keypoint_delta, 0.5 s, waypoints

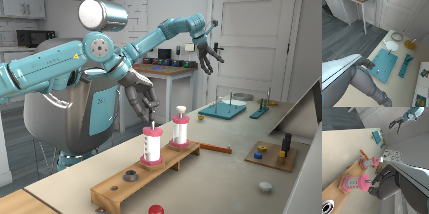R -29 214 664, 32 91 -25, 63 -1 78, 1, tips 15 35 123, 16 57 124, 6 44 73. L 256 140 1214, 66 71 -24, 25 -51 -82, 96, tips 15 12 123, 21 -106 124, 4 -106 125. Base. Camera 400, 0 27 96, 100 -2 0

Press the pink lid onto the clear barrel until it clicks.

R499515500495500494504500506t500496501i499506502m500500501 L500500500 B500500500
